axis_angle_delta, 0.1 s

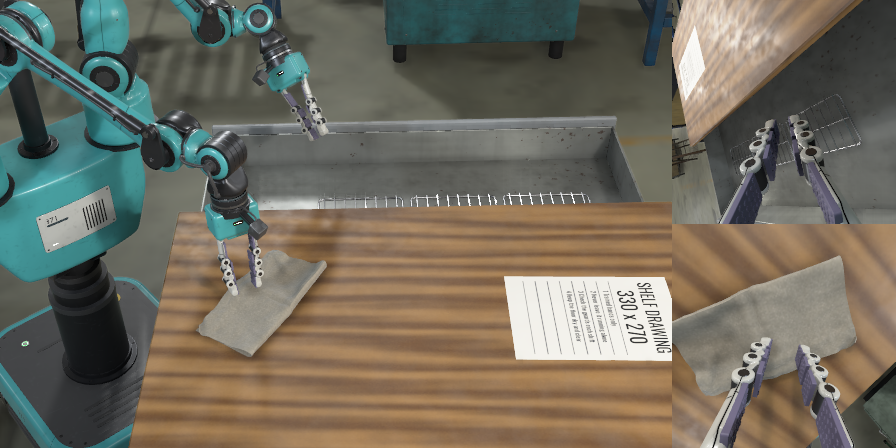R 656 80 206, 13 -3 -99, -21 -98 0, 32. L 412 443 249, 67 1 -74, -64 -51 -58, 15. Camera 1751 -562 1356, -61 48 -63, 64 77 -3

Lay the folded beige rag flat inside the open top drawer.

right position: -0.5 2.5 0.0; rotation: -0.06 -0.37 0.93 6.5; gripper: 3.3
left position: -4.3 6.3 -0.5; rotation: -0.87 0.34 0.35 4.3; gripper: 1.1
